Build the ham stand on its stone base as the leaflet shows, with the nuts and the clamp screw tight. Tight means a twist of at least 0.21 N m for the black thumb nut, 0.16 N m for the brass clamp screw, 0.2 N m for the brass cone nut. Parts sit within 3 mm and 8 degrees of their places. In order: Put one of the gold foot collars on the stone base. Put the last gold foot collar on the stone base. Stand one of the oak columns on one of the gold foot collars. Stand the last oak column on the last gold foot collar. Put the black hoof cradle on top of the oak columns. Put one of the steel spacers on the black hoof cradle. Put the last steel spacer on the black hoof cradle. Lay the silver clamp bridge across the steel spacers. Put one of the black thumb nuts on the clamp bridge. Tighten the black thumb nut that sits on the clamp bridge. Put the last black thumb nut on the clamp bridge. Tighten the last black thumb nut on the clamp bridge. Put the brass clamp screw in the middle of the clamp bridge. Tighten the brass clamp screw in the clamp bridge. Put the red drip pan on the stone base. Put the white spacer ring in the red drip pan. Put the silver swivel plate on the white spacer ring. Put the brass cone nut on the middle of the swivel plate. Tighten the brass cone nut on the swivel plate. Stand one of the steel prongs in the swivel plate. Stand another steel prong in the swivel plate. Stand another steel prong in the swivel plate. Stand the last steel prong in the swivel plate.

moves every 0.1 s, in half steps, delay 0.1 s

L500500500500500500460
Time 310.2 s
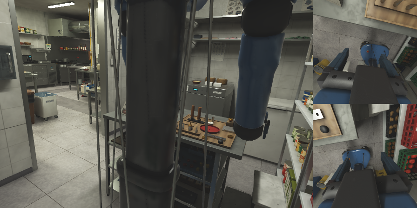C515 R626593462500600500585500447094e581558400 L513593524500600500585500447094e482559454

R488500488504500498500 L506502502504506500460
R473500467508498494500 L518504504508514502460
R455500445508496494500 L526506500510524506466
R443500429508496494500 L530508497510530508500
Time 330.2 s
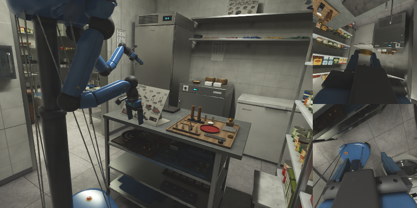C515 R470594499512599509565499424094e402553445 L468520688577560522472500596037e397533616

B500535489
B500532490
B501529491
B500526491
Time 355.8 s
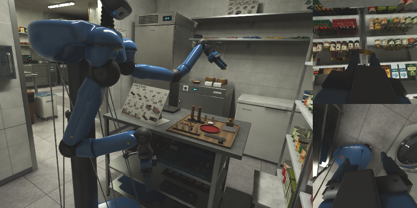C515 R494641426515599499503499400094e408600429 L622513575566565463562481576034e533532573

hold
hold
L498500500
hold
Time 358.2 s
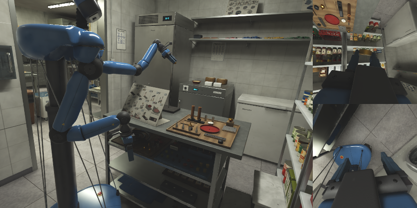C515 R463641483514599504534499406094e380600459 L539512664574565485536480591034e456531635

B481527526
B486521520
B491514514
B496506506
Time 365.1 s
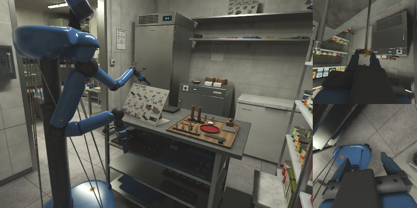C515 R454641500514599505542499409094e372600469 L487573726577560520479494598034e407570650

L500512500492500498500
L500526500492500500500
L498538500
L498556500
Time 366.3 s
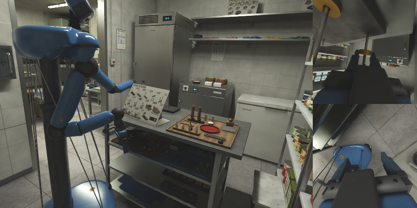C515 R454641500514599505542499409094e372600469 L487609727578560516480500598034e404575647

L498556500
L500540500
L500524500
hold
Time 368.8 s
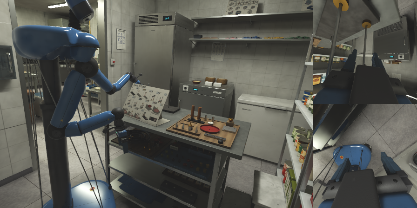C515 R454641500514599505542499409094e372600469 L477587725574565516487490599047e401578646

L508408500524518520500
L510420502524518520500
L510432502524518522500
L510436502524518522500
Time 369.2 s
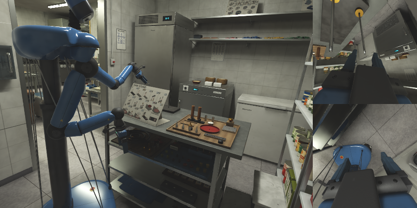C515 R454641500514599505542499409094e372600469 L479568725566573520503471596047e407567652

L510438502524518524500
L508438502524518524500
L508440502522516524500
L508442502522516524500
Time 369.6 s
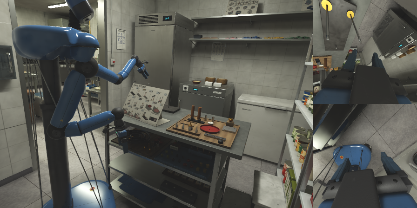C515 R454641500514599505542499409094e372600469 L481554725555580525522457587047e414556655

L510442502522516526500
L510442502522516526500
L510442500522514526500
L508444500520514526500
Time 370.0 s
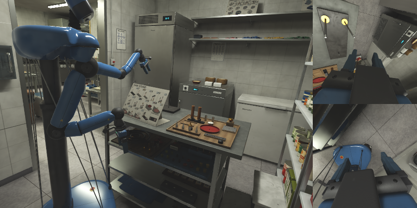C515 R454641500514599505542499409094e372600469 L483542726542585533542450576047e421543656

L508452502516510522500
L506464502512508516500
L502482502508504508500
hold
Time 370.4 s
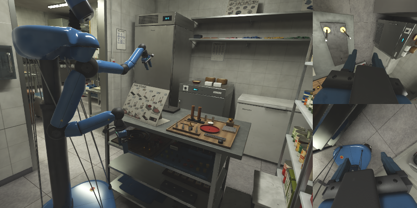C515 R454641499514599505542499409094e372600469 L484532726532586539555449567047e427533655

L500500500
hold
hold
B504495494
B510485483
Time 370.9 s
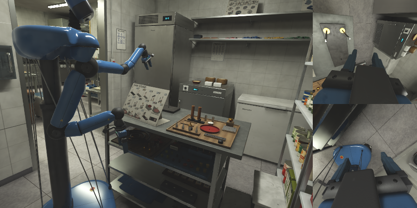C515 R454641500514599505542499409094e372600469 L484532726532586540555449566047e427532654

B517474471
B522464460
B527456452
B530451446
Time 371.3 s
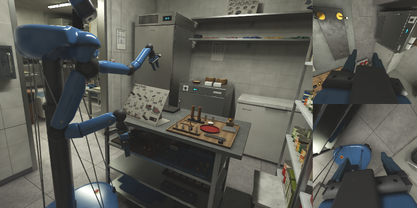C515 R460641486515599504534498406094e377600462 L509533710536586537560449562047e447532642

B531449443
B531448442
B530450445
B527455449
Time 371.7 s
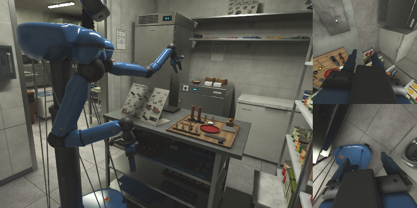C515 R473641454515599502518499402094e386600445 L560532665541586531570449550047e486532610

B523462456
B519470466
B513480477
B506491489
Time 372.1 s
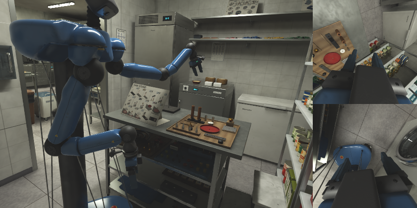C515 R478642427514599500504500400094e391600431 L593532625544586525576449540047e512532581

L494502512498500500500
hold
hold
hold
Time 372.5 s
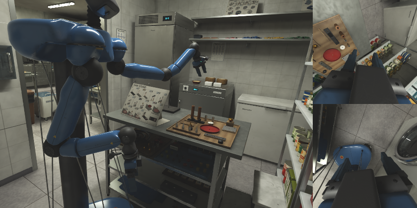C515 R478641425515599499502499400094e391600429 L596532621545586524577449539047e515532577

hold
hold
L498498500
hold
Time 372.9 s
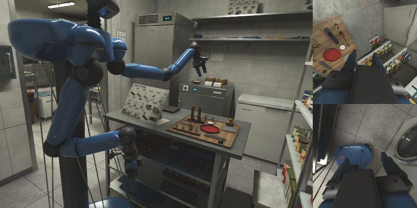C515 R478641424515599499502499400094e391600429 L597532620545586524577449539047e515532577

hold
hold
hold
hold
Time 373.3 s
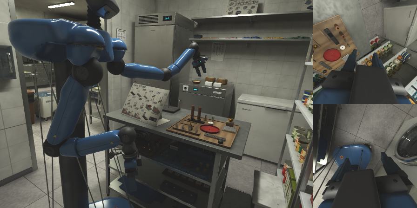C515 R478641425515599499502499400094e391600429 L596532621545586524577449539047e515532577

hold
hold
hold
L500522498508502504500
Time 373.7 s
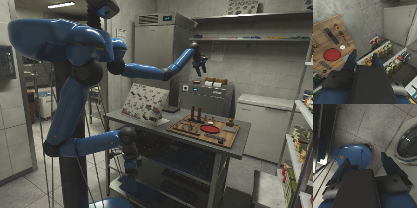C515 R478641424515599499502499400094e391600429 L596532620545586524577449539047e515532577

L500546496518506508500
L502564494524510512500
L502570494528510517500
L502572494528512519500
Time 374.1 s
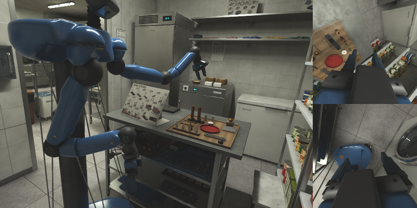C515 R478641424515599499502499400094e391600429 L596541620541585532581450530047e515540573

L502570494528514519500
L500568494530514519500
L500566494530514519500
L500564494528514519500
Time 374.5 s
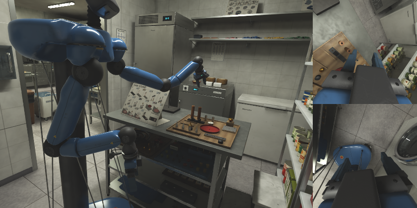C515 R478641424515599499502499400094e391600429 L597557618533582546590457511047e515551566

L502560494526514518500
L502560494526516518500
L502558494526516518500
L500556496526516518500
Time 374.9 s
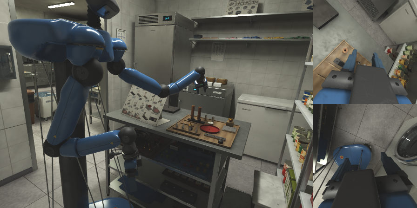C515 R478641424515599499502499400094e391600429 L597571617528576559595470493047e512561560

L502554496526516520500
L502554494524516520500
L502550494522516518500
L502548496520514514500
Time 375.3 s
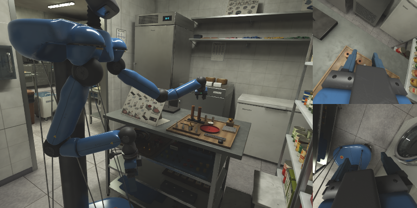C515 R478641424515599499502499400094e391600429 L598583616525568569597488477047e510567555

L500546496514510510500
L500536498508506506500
L500526500
L500512500
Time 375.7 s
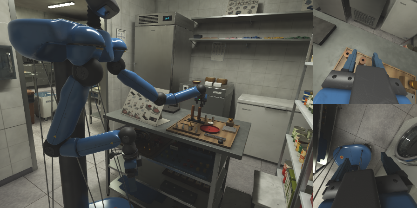C515 R478641424515599499502499400094e391600429 L598593615525562574595499468047e507572552

L498504500500500500500
hold
hold
L500498500
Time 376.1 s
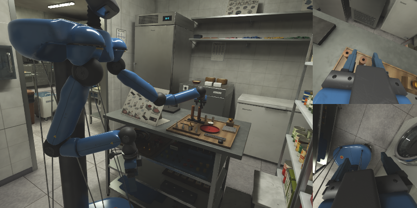C515 R478641424515599499502499400094e391600429 L598595615525562575595500468047e507572552

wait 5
L502500498
hold
L500498498
hold
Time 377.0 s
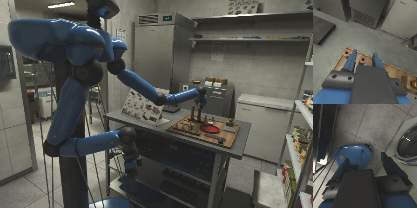C515 R478641424515599499502499400094e391600429 L598595615525562575595500468047e507572552

hold
L500522502
L500542504
L498548504
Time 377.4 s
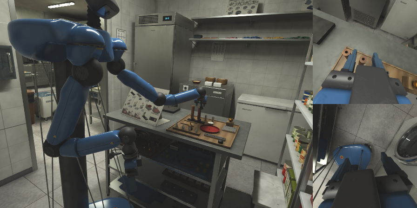C515 R478641424515599499502499400094e391600429 L598598615525562575595500468047e507572552

L498542502
L500524500
L500506500
hold
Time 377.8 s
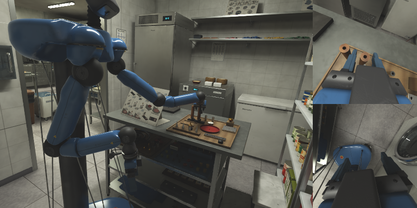C515 R478641424515599499502499400094e391600429 L598605616525562575595500468047e506574552

hold
L500498500500500502460
L500500500500500502460
L500500500500500500460
L500500500500500500460
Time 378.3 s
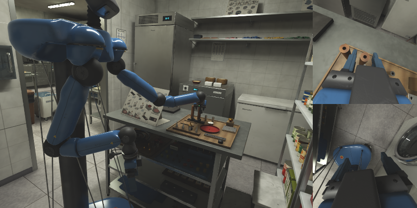C515 R478641424515599499502499400094e391600429 L598605616525562575595501468040e506573552

hold
hold
hold
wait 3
L500472500
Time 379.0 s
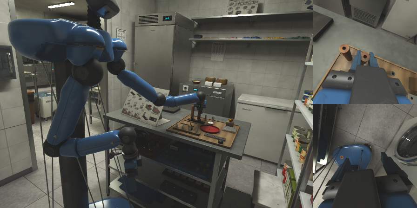C515 R478641424515599499502499400094e391600429 L598605616525562575595501468024e506573552

L502446498500502500500
L514428494492508504500
L526418488484516508500
L534410483482522510500
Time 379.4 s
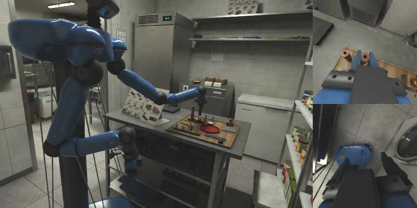C515 R478641424515599499502499400094e391600429 L600593615527565571593501464024e508571553

L534412479482526510500
L532412475482528508500
L529410473484530506500
L525410470488532506500
